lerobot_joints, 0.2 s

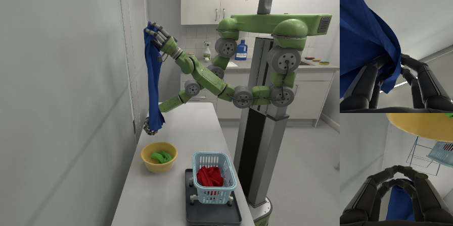R joints 23 19 26 17 127 -105 168, 613 -152 203, 47 88 3, -85 46 -27, 0, tips 19 -1 147, 18 7 148, -18 6 148, -18 -8 148. L joints -36 -8 77 56 35 9 -167, 581 -140 755, 64 -37 67, 9 91 41, 0, tips 19 5 147, 18 -8 148, -18 -5 145, -18 7 148. Torso joints 791. Base. Camera 904 804 821, -36 -82 -45, -91 41 -2
{"right_j1.pos": 23.0, "right_j2.pos": 18.8, "right_j3.pos": 25.9, "right_j4.pos": 17.1, "right_j5.pos": 126.7, "right_j6.pos": -104.5, "right_j7.pos": 168.3, "right_grip.pos": 0, "right_thumb_x.pos": 18.6, "right_thumb_y.pos": -1.3, "right_thumb_z.pos": 146.7, "right_index_x.pos": 18.4, "right_index_y.pos": 7.1, "right_index_z.pos": 147.9, "right_middle_x.pos": -18.4, "right_middle_y.pos": 6.1, "right_middle_z.pos": 147.5, "right_ring_x.pos": -18.4, "right_ring_y.pos": -7.7, "right_ring_z.pos": 147.6, "left_j1.pos": -35.9, "left_j2.pos": -7.6, "left_j3.pos": 77.5, "left_j4.pos": 56.5, "left_j5.pos": 34.7, "left_j6.pos": 8.8, "left_j7.pos": -166.6, "left_grip.pos": 0, "left_thumb_x.pos": 19.3, "left_thumb_y.pos": 5.0, "left_thumb_z.pos": 146.8, "left_index_x.pos": 18.4, "left_index_y.pos": -8.2, "left_index_z.pos": 147.7, "left_middle_x.pos": -18.4, "left_middle_y.pos": -4.8, "left_middle_z.pos": 145.3, "left_ring_x.pos": -18.4, "left_ring_y.pos": 6.7, "left_ring_z.pos": 148.4, "t1.pos": 791.2, "forward.pos": 0.0, "left.pos": 0.0, "turn_left.pos": 0.0}

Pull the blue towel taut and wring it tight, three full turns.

{"right_j1.pos": 22.1, "right_j2.pos": 17.3, "right_j3.pos": 26.5, "right_j4.pos": 17.4, "right_j5.pos": 129.8, "right_j6.pos": -104.2, "right_j7.pos": 168.6, "right_grip.pos": 0, "right_thumb_x.pos": 18.5, "right_thumb_y.pos": 35.9, "right_thumb_z.pos": 116.6, "right_index_x.pos": 18.4, "right_index_y.pos": -44.0, "right_index_z.pos": 100.1, "right_middle_x.pos": -18.4, "right_middle_y.pos": -44.9, "right_middle_z.pos": 99.6, "right_ring_x.pos": -18.4, "right_ring_y.pos": 43.7, "right_ring_z.pos": 101.2, "left_j1.pos": -35.2, "left_j2.pos": -6.4, "left_j3.pos": 80.8, "left_j4.pos": 51.0, "left_j5.pos": 36.4, "left_j6.pos": 9.8, "left_j7.pos": -169.1, "left_grip.pos": 0, "left_thumb_x.pos": 18.4, "left_thumb_y.pos": -32.4, "left_thumb_z.pos": 117.8, "left_index_x.pos": 18.4, "left_index_y.pos": 44.3, "left_index_z.pos": 100.2, "left_middle_x.pos": -18.4, "left_middle_y.pos": 42.0, "left_middle_z.pos": 103.2, "left_ring_x.pos": -18.4, "left_ring_y.pos": -44.4, "left_ring_z.pos": 99.8, "t1.pos": 791.2, "forward.pos": 0.0, "left.pos": 0.0, "turn_left.pos": 0.0}
